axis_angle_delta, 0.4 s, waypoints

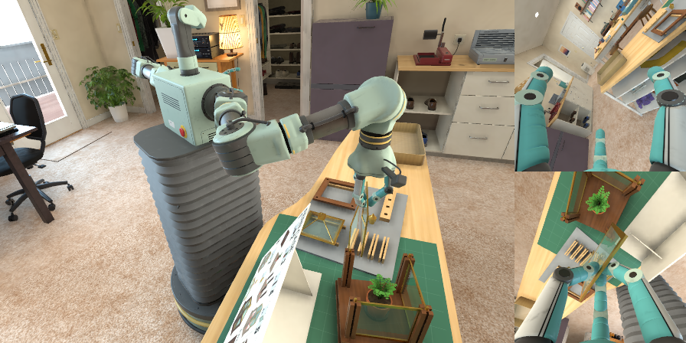R 81 -691 318, 4 2 -100, -57 82 -1, 0, tips 0 -10 147, 6 4 146, -6 4 146. L 419 326 335, 57 -81 -13, -79 -50 -36, 142, tips 0 82 147, 71 -41 147, -71 -41 147. Base. Camera -419 -973 740, 49 69 -52, 79 -61 -7

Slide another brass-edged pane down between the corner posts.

right position: -8.5 -4.2 -1.3; rotation: -0.01 -0.13 0.99 6.3; gripper: 0.2; thumb: 0.0 1.4 -0.7; index: -1.5 -1.0 -1.1; middle: 1.6 -1.0 -1.1
left position: 0.0 0.0 0.0; rotation: -0.92 -0.23 0.32 0.1
